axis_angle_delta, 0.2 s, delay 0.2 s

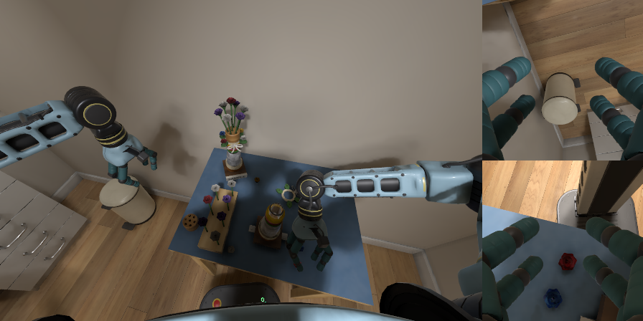R 208 -195 94, -66 3 -75, 5 100 0, 36, tips 19 -26 131, 19 26 131, -19 26 131, -19 -26 131. L 453 269 222, 0 0 -100, -84 54 0, 50, tips 19 33 130, 19 -33 131, -19 -33 131, -19 33 131. Base. Camera 130 -5 649, 63 -5 -78, -7 -100 0

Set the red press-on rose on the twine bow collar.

right position: -0.3 0.8 -0.6; rotation: 0.04 0.18 -0.98 4.5; gripper: 3.6; thumb: 0.0 0.0 0.0; index: 0.0 0.0 0.0; middle: 0.0 0.0 0.0; ring: 0.0 0.0 0.0
left gripper: 5.0; thumb: 0.0 0.1 0.0; index: 0.0 0.0 0.0; middle: 0.0 0.0 0.0; ring: 0.0 0.0 0.0
base: 0.0 0.0 0.0
